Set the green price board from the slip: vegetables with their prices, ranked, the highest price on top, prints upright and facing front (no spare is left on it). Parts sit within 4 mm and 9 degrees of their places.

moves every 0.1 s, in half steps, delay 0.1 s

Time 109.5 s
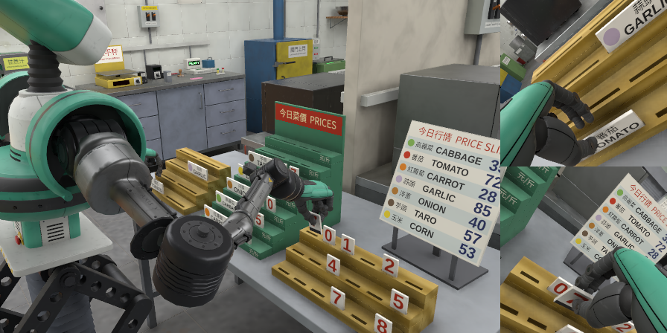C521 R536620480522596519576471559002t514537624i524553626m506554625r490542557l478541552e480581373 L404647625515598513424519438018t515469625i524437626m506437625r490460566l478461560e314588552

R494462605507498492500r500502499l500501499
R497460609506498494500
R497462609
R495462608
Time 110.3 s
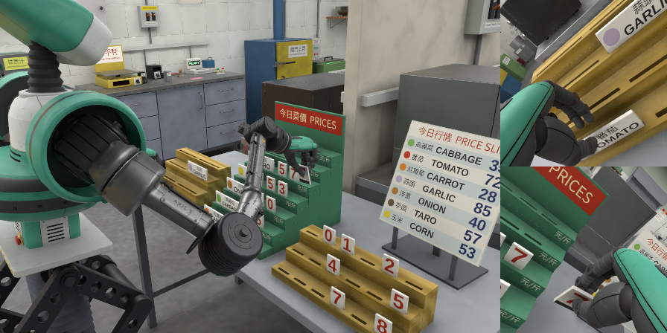C521 R535605523526594522574466558002t514537624i524553626m506554625r490543556l478542551e490601418 L404647625515598513424519438018t515469625i524437626m506437625r490460566l478461560e313589552

R498462607493500508500
R498462607492500509500
R499464608490500513500
R499466608489500515500
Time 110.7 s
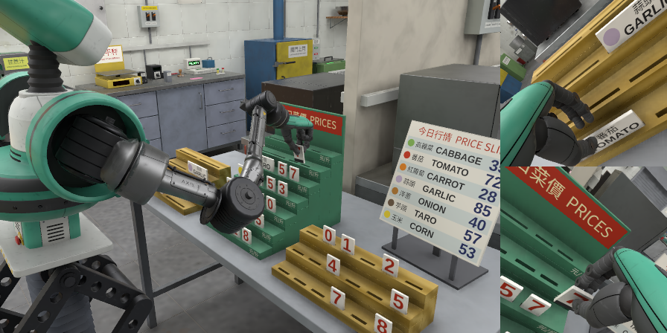C521 R534598546519597516576475560002t514537624i524553626m506554625r490543556l478542551e492594444 L404647625515598513424519438018t515469625i524437626m506437625r490460566l478461560e313589552

R499482601489502515500
R499514590493502512500
R501544566495500509500
R503556534497500505500
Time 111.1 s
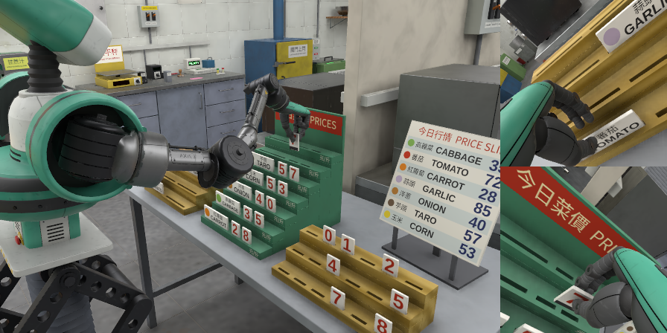C521 R532597566510599508578487561002t514537624i524553626m506554625r490543556l478542551e486579467 L404647625515598513424519438018t515469625i524437626m506437625r490460566l478461560e313589552

R504546509
R503528499
hold
hold
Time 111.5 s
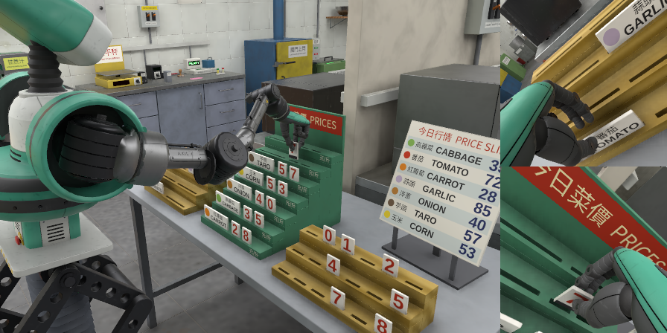C521 R533604569509599507578489561002t514537624i524553626m506554625r490543556l478542551e483578471 L404647625515598513424520438018t515469625i524437626m506437625r490460566l478461560e313589552

hold
R501500498
hold
hold
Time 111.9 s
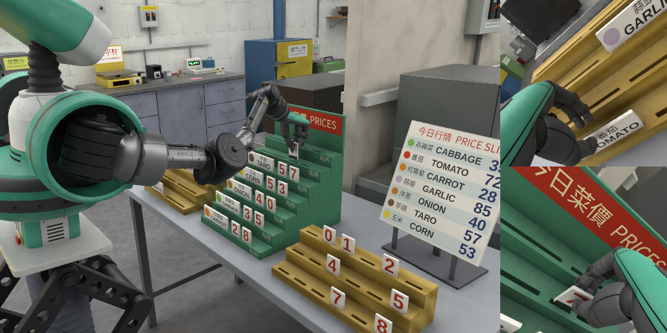C521 R533604568509599508578489561002t514537624i524553626m506554625r490543556l478542551e483579471 L404647625515598513424520438018t515469625i524437626m506437625r490460566l478461560e313588552

R501500498
hold
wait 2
R500502500502502501500 L500512500
R500506500501506503500 L500526500501500498500
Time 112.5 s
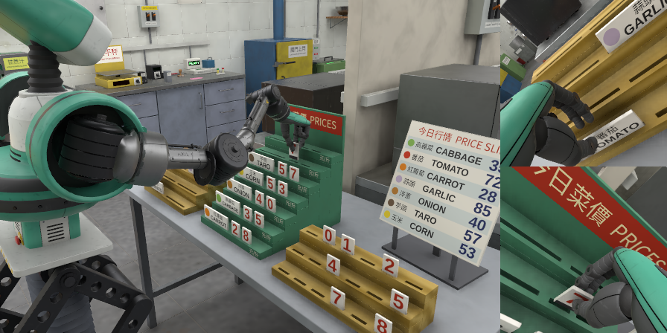C521 R533604568509599508578489561002t514537624i524553626m506554625r490543556l478542551e483579471 L404647625515598513424520438018t515469625i524437626m506437625r490460566l478461560e313588552

R500508500501508503500 L500534500
R501508503502508501500 L500532500
R500510500502504501500 L500520500
R500510500
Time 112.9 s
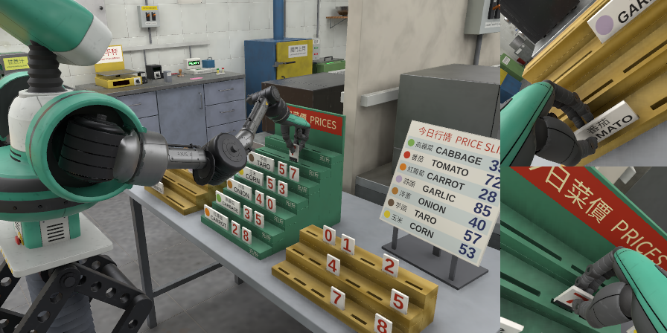C521 R533606569508599508581489557002t514537624i524553626m506554625r490543556l478542551e483579471 L404654625516598513424520438018t515469625i524437626m506437625r490460566l478461560e315591552

R501510498
R500510500
hold
Rt502512496i498493497m500496498 L500500500
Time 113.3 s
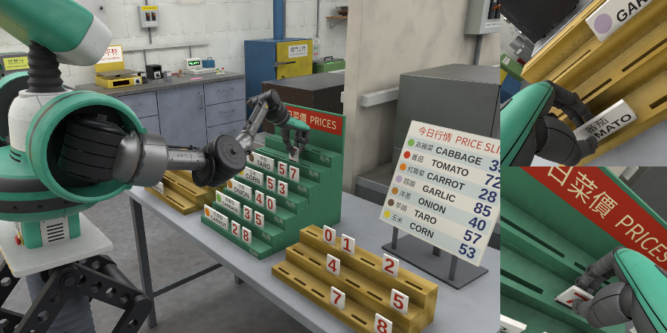C521 R533608569507599508581489557002t514537624i524553626m506554625r490543556l478542551e482580471 L404654625516598513424520438018t515469625i524437626m506437625r490460566l478461560e315591552

hold
hold
hold
hold
